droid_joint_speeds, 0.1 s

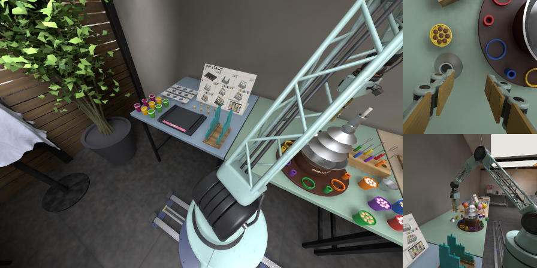R joints 114 37 92 0 52 -77, -296 -743 934, 1 2 -100, 59 81 2, 57. Torso joints 14. Base. Camera 21 141 1443, 35 -59 -73, -86 -51 0

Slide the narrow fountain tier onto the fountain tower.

[0.01, 0.32, -0.26, 0.00, -0.06, -0.01, 0.68, 0.000, 0.000, 0.000, 0.00]
